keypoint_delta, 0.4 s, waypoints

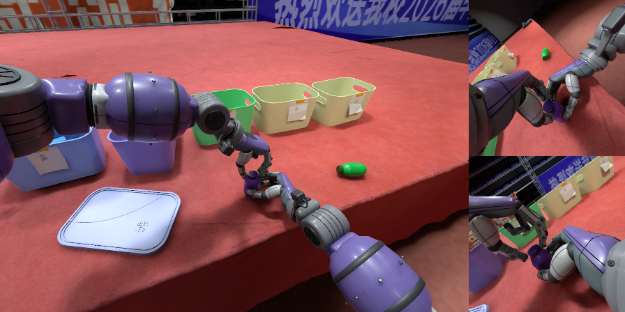R 55 434 406, -84 39 37, 40 0 91, 37, tips 15 20 124, 20 72 126, 5 72 126, -12 67 121. L 50 388 408, 0 100 0, -91 0 -42, 31, tips 12 -24 124, 24 -67 124, 8 -74 126, -11 -42 59. Camera 476, 0 63 78, 100 0 0

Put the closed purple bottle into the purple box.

R499503500508502513496502486t498539485i499477493m500487497r501495499 L501500500500501489498501511t502502501i500496502m498502500r501502507
